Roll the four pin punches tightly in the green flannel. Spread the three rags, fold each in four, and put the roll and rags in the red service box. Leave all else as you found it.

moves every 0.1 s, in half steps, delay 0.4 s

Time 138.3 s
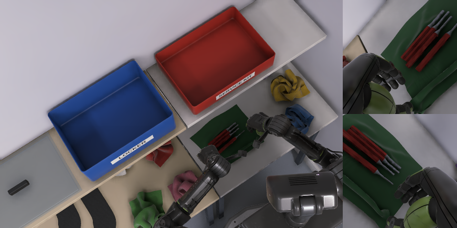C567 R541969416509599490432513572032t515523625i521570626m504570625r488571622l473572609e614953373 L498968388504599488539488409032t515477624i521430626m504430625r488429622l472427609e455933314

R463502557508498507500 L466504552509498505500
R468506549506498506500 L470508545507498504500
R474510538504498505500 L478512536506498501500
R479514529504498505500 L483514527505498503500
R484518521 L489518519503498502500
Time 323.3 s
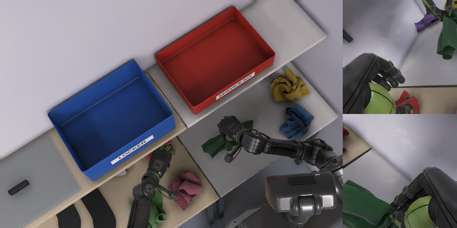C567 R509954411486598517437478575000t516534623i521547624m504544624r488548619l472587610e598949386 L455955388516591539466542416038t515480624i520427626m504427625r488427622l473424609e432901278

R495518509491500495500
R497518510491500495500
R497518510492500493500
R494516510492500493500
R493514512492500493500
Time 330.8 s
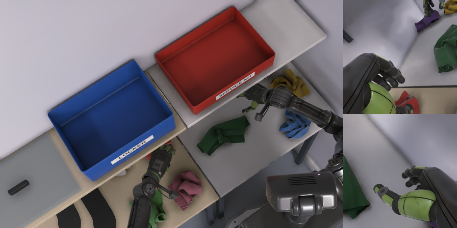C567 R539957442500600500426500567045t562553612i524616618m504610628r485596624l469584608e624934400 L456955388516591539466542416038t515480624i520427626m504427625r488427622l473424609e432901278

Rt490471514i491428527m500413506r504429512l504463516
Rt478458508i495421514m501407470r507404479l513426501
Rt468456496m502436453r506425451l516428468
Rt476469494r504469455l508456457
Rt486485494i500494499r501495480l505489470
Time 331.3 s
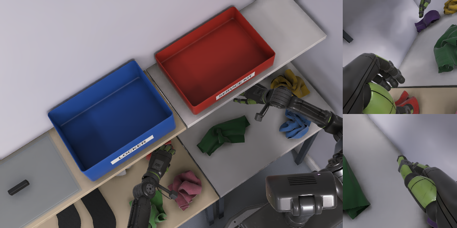C567 R539957442500600500426500567020t557599579i522629611m504639614r483637606l461620588e624934400 L455955388516591539466542416038t515480624i520427626m504427625r488427622l473424609e432901278

Rt495495498r500499493l503500491
Rt499498499i500498500m501500496r500500495l501500497 Li501499500
Rt498498499i501496499 Lt515495501i501490500m500495501r500499500
Lt540474493i503465496m500474503r499488501l499496500
Rt498499499 Lt551453477i504442482m500449497r498467499l495484497
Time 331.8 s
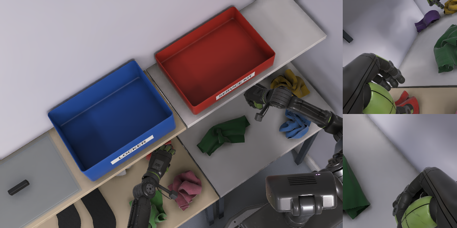C567 R539957442500600500426500567000t524547582i517552626m506544578r490540571l477538563e624934400 L455955388516591539466542416038t515480624i520427626m504427625r488427622l473424609e432901278

Ri500499500 Lt537437461i504447477m500435483r496446489l491471491
Rt500499500 Lt503437454i503464476m500448476r496447480l490464483
Lt486458468i502484485m501475484r497465480l492469479
Lt489483488i501496496m501491492l497487490
Lt499502502i497511511m500503502r500493493l499495495
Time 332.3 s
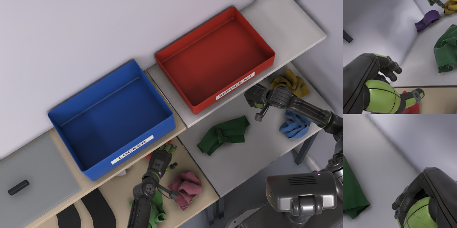C567 R539957442500600500426500567000t521545580i518548625m507544574r490540566l478538560e624934400 L455955388516591539466542416046t553459619i523394622m504401629r487414623l471419609e432901278

Lt498515511i491541527m499544519r501517511l501507506
Lt488528513i491571527m500590503r504570515l505541515
Lt475539507i494579514m502595466r507597482l514573496
Lt466544495i499552502m502560453r506578455l514569469
Lt476531493i500523497r504534454l506540460
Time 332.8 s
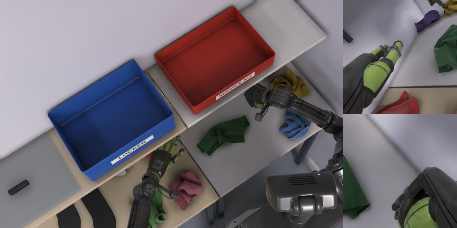C567 R539957442500600500426500567000t521544580i518547624m507544574r490540566l478538560e624934400 L455955388516591539466542416028t560399576i526361602m505351607r482359602l461382590e432901278

Lt487516495l504511474
Lt496504497i500504499m500501494r500501493l504501492
R502500497 L503498499t498502499m500500495r500499495l502500495
R498504487502498501500 L513502501497494501500t498502499i501503499l501499496
R496506479503498504500 L526506503493488501500i501503499
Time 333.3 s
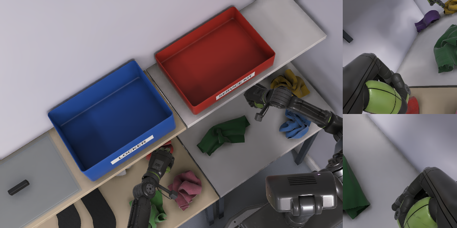C567 R539957442500600500426500567000t521544580i518547624m507544574r490540566l478538560e624934400 L456955388516591539466542416000t532444585i517445627m506455583r490459582l472459579e432901278

R495506476503498504500 L528506504492488502500t498501499e490466526
R496506479 L526504503495490502500i500501500
R495506481501498503500 L524504502496490500500
R495506481503498504500 L524506502495488502500
R496506479 L523506504495488502500
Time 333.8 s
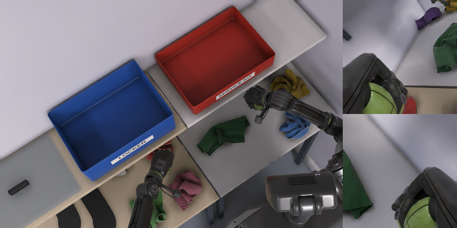C567 R538958440499600501425499566000t521544580i518547624m507544574r490540566l478538560e624935399 L458956388514592537470540413000t522455581i517451625m506456574r490460566l477461560e431898280

R492510470503498502500 L534510505490484501500
R488514459504496505500 L548514509487478502500
R488518452504494505500 L554516510485472503500
R486518451504494505500 L556516511485470503500e523554545
R484518450505496507500 L559518510485472503500e526550556
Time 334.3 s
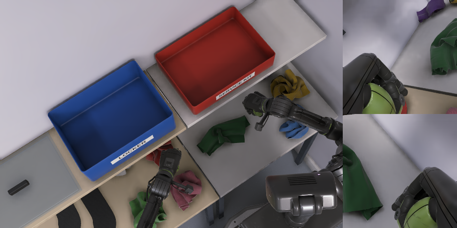C567 R536960435497600502425496565000t521544580i518547624m507544574r490540566l478538560e625937396 L464958389510594534477535409000t521456581i517452625m506457574r490460566l477461560e432901282

R486518451505496507500 L559518510485474503500e530550561
R488516456504496505500 L549514507487476502500e530542553
R491510467 L537510504492482502500e525528541
R495506481502498501500 L522506501495490502500
hold
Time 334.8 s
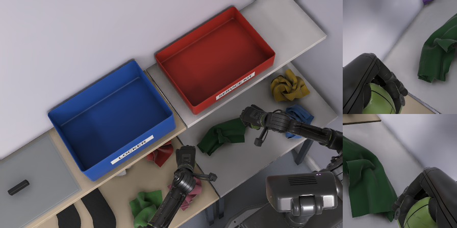C567 R532965422491599507422489562000t521544580i518547624m507544574r490540566l478538560e627942389 L479963392502598521500521402000t521456581i517452625m506457574r490460566l477461560e438916292

hold
hold
hold
hold
L498498499
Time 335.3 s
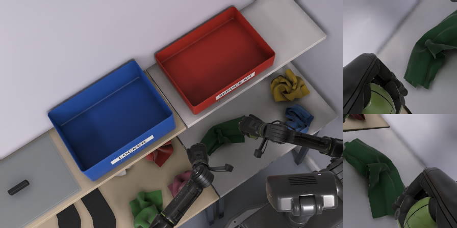C567 R530968415489599509421486560000t521544580i518547624m507544574r490540566l478538560e627945384 L487966393498599514514514402000t521456581i517452625m506457574r490460566l477461560e443923302

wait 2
R497508496500494500500 L512508507500506500500
R497518494500488500500 L525518516500510500500
R497524494500486500500 L532524520500512500500
R497524494500486500500 L534526521500514500500
R496522495500490500500 L527526517500512500500
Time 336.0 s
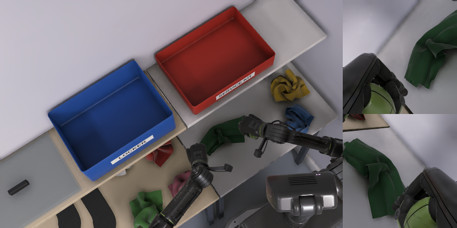C567 R530968415489599509421486559000t521544580i518547624m507544574r490540566l478538560e627945384 L487966393498599514513514402000t521456581i517452625m506457574r490460566l477461560e443923301

R497518496499492502500 L518522512500508500500
R499516497 L510516506
R499514497500498500500 L506514501502502501500
R499512497 L505512498
R499506497 L503508499501502498500
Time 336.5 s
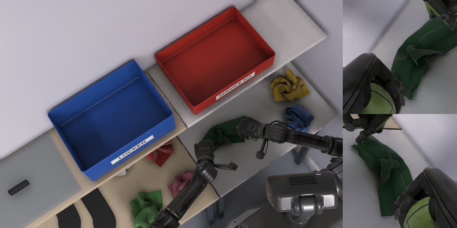C567 R528975414488599507414486550000t521544580i518547624m507544574r490540566l478538560e629944385 L494974399500599513502513401000t521456581i517452625m506457574r490460566l477461560e447926307

R499502497
hold
R501498498
hold
hold
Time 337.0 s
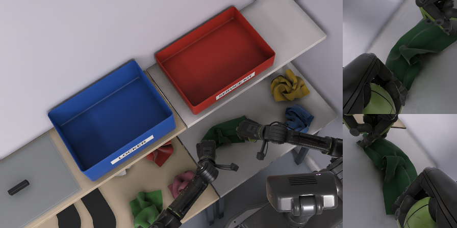C567 R528978414488599506414486548000t521544580i518547624m507544574r490540566l478538560e629944384 L496977400500599514500514401000t521456581i517452625m506457574r490460566l477461560e449928308

hold
hold
R499498497
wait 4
R501500498 L499500497
R501502498 L499502497
R501502498 L500504496
R501502498
R501502498 L501502498
hold
R501502498i499502501
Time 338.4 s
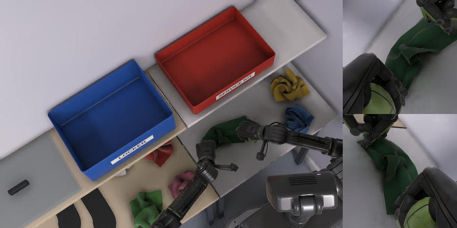C567 R528979414488599506414486548000t521544580i518547624m507544574r490540566l478538560e629944384 L496977400500599514500514401000t521456581i517452625m506457574r490460566l477461560e448928307

hold
hold
R506502501500502500500 L500502496499496502500
R514502503500506500500i500501500 L499502490499490502500i500501500
R522502506501510498500i500502501 L499502486498486499500
R525500505501512498500 L499500486498486499500
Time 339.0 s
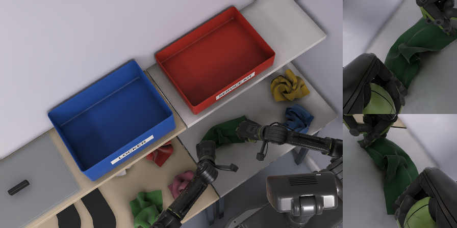C567 R528979414487599507414486548000t521544580i517547624m507544574r490540566l478538560e629944383 L496978399500599514500514401000t521456581i517452625m506457574r490460566l477461560e449929307

R523500504501512498500i499503501 L499500486499486502500
R523500504498512499500i500499500 L501500487499484502500
R524498502498512499500 L502500488500484500500
R524498502500512500500 L503500486500486500500
R521498500500512500500i500498499 L502500485500488500500
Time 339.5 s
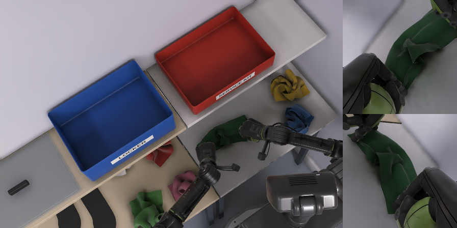C567 R532979415488599508417486553000t521544580i517549625m507544574r490540566l478538560e632944381 L495978397499599514508514401000t521456581i517452624m506457574r490460566l477461560e450931306

R522498498501514498500 L502500485500488500500
R523500497501514498500i500501500 L503500486500486500500
R523502497502514501500i500502501 L505500487500486500500i499500500
R517500498500510500500i500502501 L503500490500490500500
R508500498
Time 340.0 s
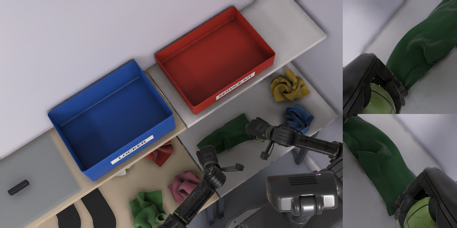C567 R538979416489599508423486563000t521544580i517547624m507544574r490540566l478538560e635944378 L496978394497599513521514403000t521456581i517452624m506457574r490460566l477461560e453934305

Ri499502501
R501502498
hold
hold
hold
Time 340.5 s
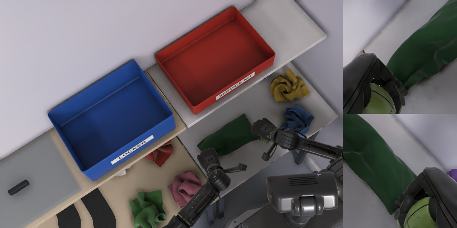C567 R543979416490599510430486570000t521544580i518547624m507544574r490540566l478538560e637945374 L496978392496599513531514406000t521456581i517452625m506457574r490460566l477461560e455937304

R502502497500502500500i499502501 L500500496
R505502496 L502502492499498502500
R506502494500502500500 L503502490
R506504494 L505502491500498500500
R506502494500502500500 L503502490
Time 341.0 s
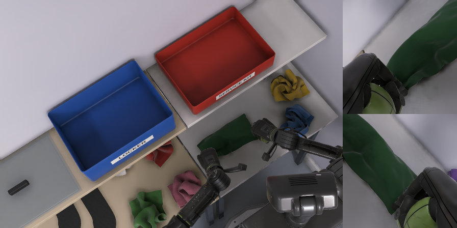C567 R543979415490599510430486570000t521544580i517547624m507544574r490540566l478538560e638945374 L496978392496599513531514406000t521456581i517452625m506457574r490460566l477461560e455937304

R506502494 L503502490500498500500i500501500
R506502494501502498500i500498499 L502502492500496500500
R506502494501504498500 L504502493
Ri500497499 L504502493
Ri500496499
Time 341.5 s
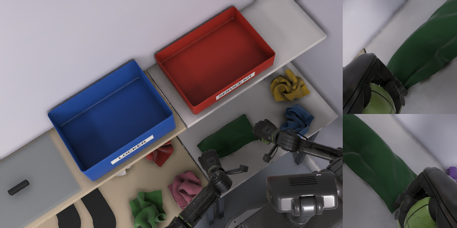C567 R544979414490599510432486572000t521544580i517550625m507544574r490540566l478538560e639945372 L497978390495599513532514406000t521456581i517452625m506457574r490460566l477461560e455937303

hold
R499502497i500498499
hold
hold
hold
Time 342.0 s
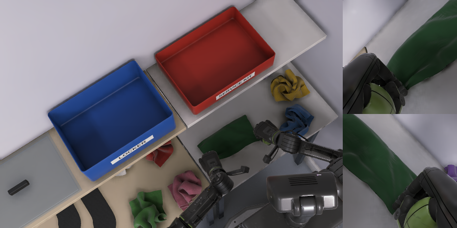C567 R545979414491599511433486573000t521544580i517548625m507544574r490540566l478538560e639945370 L498978389495599513533514407000t521456581i517452625m506457574r490460566l477461560e456938302

Ri500501500
hold
Li500501499
Ri499504501
R501502498i499505502 L500502496
R502502497 L502502492498498499500i500501500
R503504495i499503501 L505502491
R503504495i499503501 L504502493
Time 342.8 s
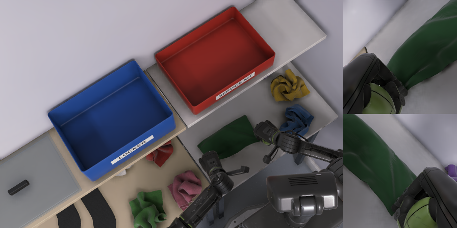C567 R545979414491599511433486573000t521543580i518545623m507544574r490540566l478538560e639945370 L498978389495599513533514407000t521456581i517452624m506457574r490460566l477461560e456938302

R501504494i499503501 L504502493i500502499
R501504494498500499500 L504502493i500502499
R501504494 L503502490500498500500i500502499
R501504494498502499500 L503502490i501505498
R502504492i500499500 L504502493i501506498
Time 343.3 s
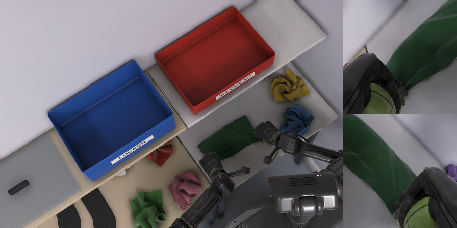C567 R545979413490599511433485573000t521544580i517548625m507544574r490540566l478538560e639945370 L498978387495599513534514407000t521456581i517452624m506457574r490460566l477461560e456938302

L504502493499498497500i501506498
R501504494i500497499 L504500493
L500500496500500500500
Ri500496499 Li500501499
L500500500
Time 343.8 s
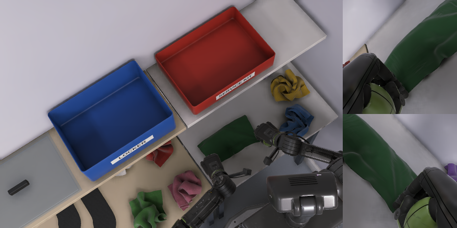C567 R546979412491599511434486573000t521544580i517551626m507544574r490540566l478538560e639945369 L499978386495599513535514407000t521456581i518457623m506457574r490460566l477461560e457939301

Ri501496499
R501504498i500497499
hold
hold
R502498497 L499494502
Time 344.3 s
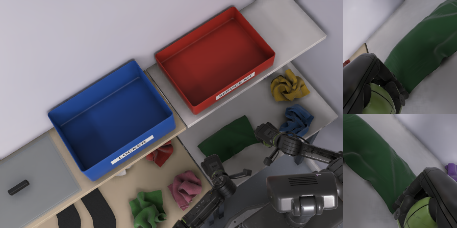C567 R546979411491599511434486573000t521544580i517548625m507544574r490540566l478538560e639945369 L500978385495599512536513408000t521456580i518459622m506457574r490460566l477461560e457939300

R501492498 L498490503
R496482507i500499500 L493480508i500499501
R490472517498502499500i500501500 L488472514i499497502
R483468530497502498500i500502501 L481468522498498499500i499497502
R473468540497502498500i500502501 L477466528497496498500i499496501
R465468549i500502501 L471466536497494498500
R463472555498502499500 L467468543498492499500
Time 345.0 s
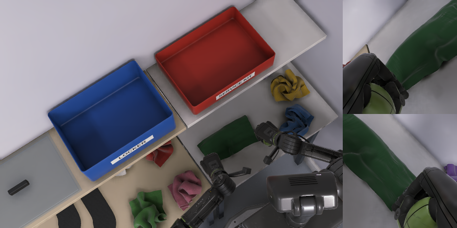C567 R545977412491599510434487574000t521544580i518546624m507544574r490540566l478538560e639945370 L499975386495599512536513408000t521456580i518457623m506457574r490460566l477461560e457939301

R466482548 L470478541498494499500i500501500e496482532
R474490534 L480490532500496500500e497486526
R487494515500500500500 L491496516i500501500
L499496502i500499500
hold
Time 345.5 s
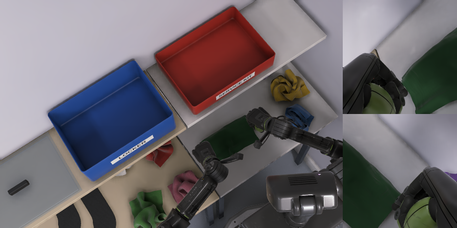C567 R537969425493599507435490575000t521544580i518547624m507544574r490540566l478538560e628946381 L491967396496599510541510409000t521456580i517453624m506457574r490460566l477461560e455935309

hold
Ri499501500
Rt500501508i499509503m499500504r500500501 Li500498501
Rt498492529i499526505m499501520r500498513l500499505
R501498498t495468543i500546503m498522542r498511539l500501526
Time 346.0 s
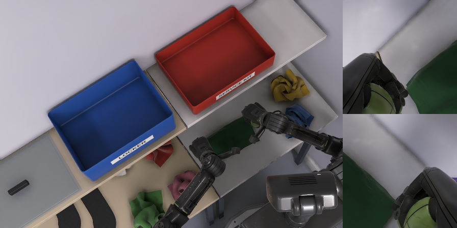C567 R534969429493600507435490575000t521544580i518547624m507544574r490540566l478538560e623946385 L489966400496599510542511410000t521456580i518455624m506457574r490460566l477461560e454933312

Rt495449535i502547499m498555545r497547554l497525546
Rt496454516i504531497m499554530r496565541l493555540
Rt498471500i504518496m500537509r499549518l494564516
Rt499488498m500518500r501523500l498540499
Rr501511498l501516495
Rl500506497
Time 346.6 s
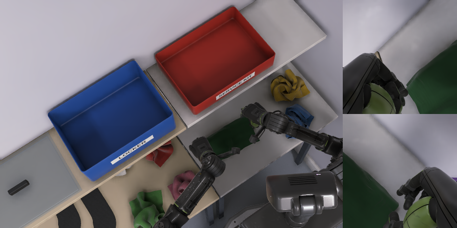C567 R534969429493599507435490575043t517518623i517588628m504563616r488549606l478539587e623946385 L489967400496599510542511410000t521456580i518453624m506457574r490460566l477461560e454933312

Li499499500
Lt500500508i499491503m500500504r500501501
Rt500499500 Lt498508529i499477504m500499520r500502513l501502505
Lt496532543i499454503m498471544r499492537l501499526
Lt495551534i503451499m498445545r497455553l497475546
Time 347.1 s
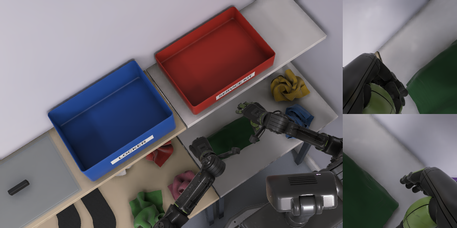C567 R534969429493599507435490575096t515488623i521606624m504606626r488605622l472601604e623946385 L489967400496599510542511410000t521456580i518453624m506457574r490460566l477461560e454933312

Lt496546516i504465497m499447529r498439542l492441539
Lt498529501i504481496m500462508r499448518l492440518
Lt499512498m500483500r500473501l497458496
Lr500486498l501485494
Ll502493496
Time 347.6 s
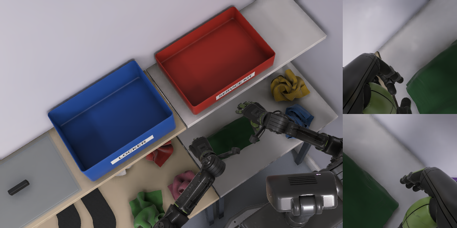C567 R534969429493599507435490575096t515487623i521606624m504606626r488606622l472604602e623946385 L489967400496599510542511410023t518472617i516423629m504445608r489459592l480464576e454933312

hold
Rt500509501i500491501m500491499r500491500l501493504 Lt500486502i500510501m500509500r500509499l501509504
Rt500512501i500489501m500489499r500488500l501491505 L501500498t500483502i500512501m500512500r500512500
Rt500513501i500486501m500488500r500489500l501491504 Lt500485501i500512500m500512500r500511500l500511505
Rt500513500i500488500m500487500r500489500l500490504 Lt500490500i500509500m500512500r500512500l500513502
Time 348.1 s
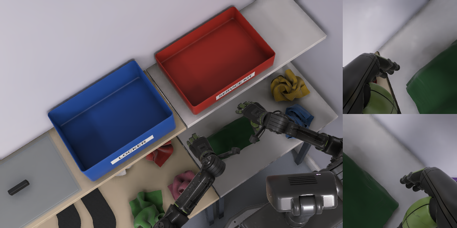C567 R534969429493599507435490575096t515488623i521606624m504606626r488606622l472604602e623946385 L489967400496599510542511410096t515512623i521396625m504394625r488394622l472398604e454933312

Rt500513500i500488500m500487500r500489500l500488502 Lt500490500i500510500m500512500r500511500l499512501
Rt500513500i500489500m500488500r500489500l499488501 Lt500487500i500511500m500512500r500511500l500510500
Rt500512500i500489500m500488500r500489500l500491500 Lt500489500i500510500m500512500r500512500l500508499
Rt500511500i500488500m500488500r500488500l500491499 Lt500491500i500511500m500512500r500512500l500510499
Rt500509500i500488500m500488500r500488500l500490500 Lt500491500i500512500m500512500r500512500l500509500
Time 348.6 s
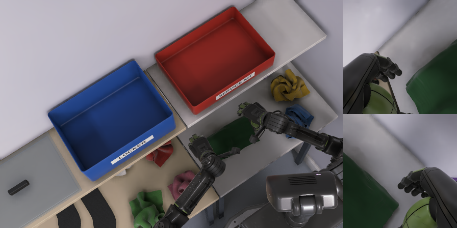C567 R534969429493599507435490575074t515502624i521590626m504592625r488593622l473591608e623946385 L489967400496599510542511410071t515495625i521410626m504408625r488407622l473412610e455933312

Rt500509500i500494500m500490500r500488500l500490500 Lr500508500l500501500
Rt500508500i500494500m500495500r500494500l500495500 Lt500494498i500504499m500502499r500507500l500501500
Rt500503500m500497500r500496500l500497500 Lt500498500i501504500m500503500r500503500l500501500
Ri500499500m500500501l500499500 Lt500495499i500504499m500502500r500503500
Rt500505499i500496499m500497500 Lt501487497i500508498m500505499
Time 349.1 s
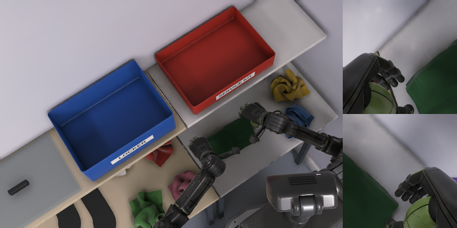C567 R534969429493599507435490575037t515520624i521572626m504572625r488574622l473574609e623946385 L489967400496599510542511410037t515479625i521427626m504427625r488426622l472430609e455933312

Rt500502500i500499500m500499500 Lt500499500i500501500m500501500
Rt500505499i500496499m500498499 Lt501493498i500504499m500502499
Rt500499500i500501500m500501500 Lt500503501i500497501m500500501
R498500499 L500500500t500504501
L500502500
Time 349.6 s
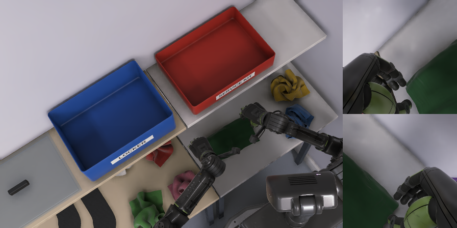C567 R534969429493599507435490575025t515527624i521567625m504566626r488567622l472568609e623946385 L489967400496599510542511410021t515470624i521436625m504433625r488433622l472431609e455933312

R498500499
L501502498
R499500497
L503502499
R499500497
